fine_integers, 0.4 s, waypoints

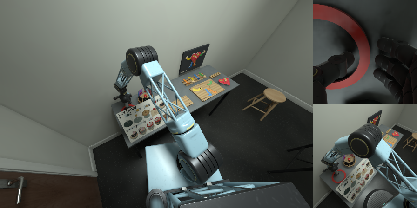R 693 398 31, 1 0 -100, 99 13 1, 35, tips 0 -30 176, 30 28 178, 0 28 178, -30 28 178. Camera 13 193 917, 59 -8 -81, -14 -99 0
69306,39758,3070,20716,23512,64,3494,0,-3037,17586,3034,2817,17799,0,2787,17774,-3034,2815,17778

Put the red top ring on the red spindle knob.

69280,39766,2135,20712,23505,81,3420,0,-2892,17569,3034,2662,17802,0,2642,17771,-3034,2659,17780
